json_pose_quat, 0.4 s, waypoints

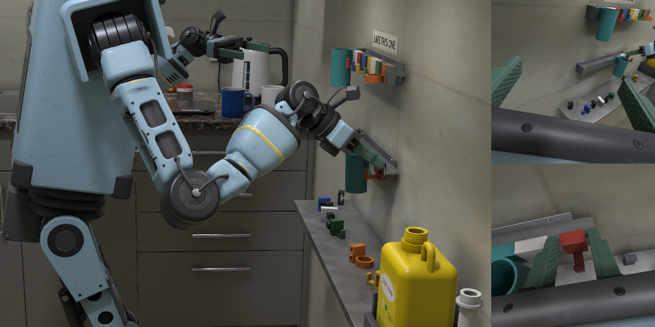R 525 -353 211, 79 -18 -58, -22 -98 0, 34. L 456 264 370, 59 -80 -7, -80 -59 -9, 110. Base. Camera -166 -1626 572, 30 92 -25, 95 -30 2
{"right": {"position": [0.525, -0.353, 0.211], "rotation": [0.050, 0.884, -0.097, 0.454], "gripper": 0.034}, "left": {"position": [0.456, 0.264, 0.370], "rotation": [0.280, 0.637, -0.357, 0.622], "gripper": 0.110}, "base": [0.000, 0.000, 0.000]}

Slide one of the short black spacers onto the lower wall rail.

{"right": {"position": [0.493, -0.331, 0.218], "rotation": [0.054, 0.884, -0.104, 0.453], "gripper": 0.027}}
